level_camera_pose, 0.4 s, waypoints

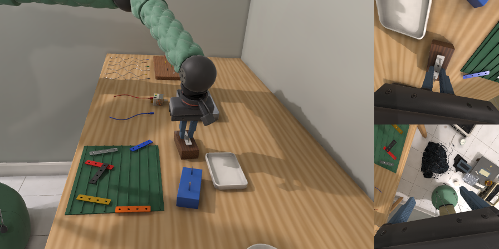R -464 230 584, 0 100 0, -66 0 -75, 110. L 33 448 746, -6 96 26, -97 0 -23, 15. Camera 498, 4 49 87, 100 -8 0
R384558396500600500434500425110 L508612436494596526403500477015

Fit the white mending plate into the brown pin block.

L508613436494596525402500478000
